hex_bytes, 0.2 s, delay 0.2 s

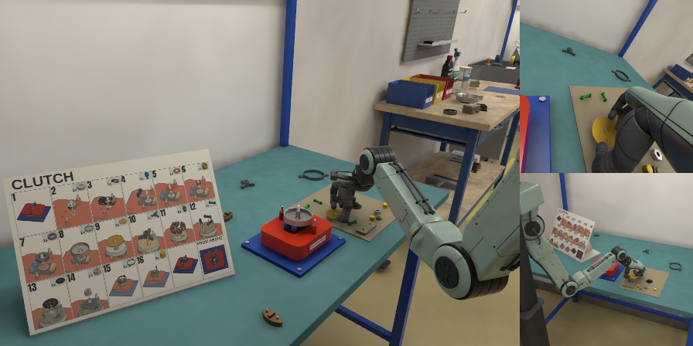R 244 574 1043, -13 99 1, -8 -2 100, 32, tips 21 21 132, 21 92 133, 8 52 90, -14 48 80. Base. Camera 587, 1 39 92, 100 -3 0

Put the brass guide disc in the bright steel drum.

800800800800800800DCA8008008008008008008008017E28008017E9800800800
